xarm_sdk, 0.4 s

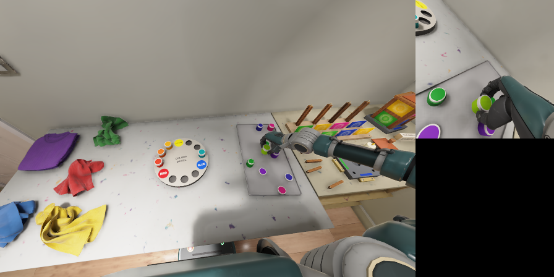R 479 -348 65, 1 -1 -100, 97 25 1, 27, tips 15 26 124, 23 69 125, 6 68 125, -10 40 62, -21 40 56. Base. Camera 127 -14 653, 61 -6 -79, -11 -99 0
arm.set_servo_cartesian([479.2, -348.3, 65.3, 179.6, 0.4, 104.7])
arm.set_gripper_position(242)
arm.move_thumb(14.8, 26.2, 124.1)
arm.move_index(23.3, 69.0, 125.4)
arm.move_middle(5.9, 68.0, 124.9)
arm.move_ring(-10.1, 40.1, 61.9)
arm.move_little(-21.0, 39.7, 55.8)
base.move(0.0, 0.0, 0.0)

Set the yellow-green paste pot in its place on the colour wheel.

arm.set_servo_cartesian([494.4, -295.4, 120.8, 179.6, 0.3, 104.8])
arm.set_gripper_position(110)
arm.move_thumb(16.6, 45.7, 118.2)
arm.move_index(22.6, 56.6, 122.4)
arm.move_middle(6.3, 57.7, 120.9)
arm.move_ring(-10.0, 40.9, 57.2)
arm.move_little(-21.3, 40.7, 53.1)
base.move(0.0, 0.1, 0.0)
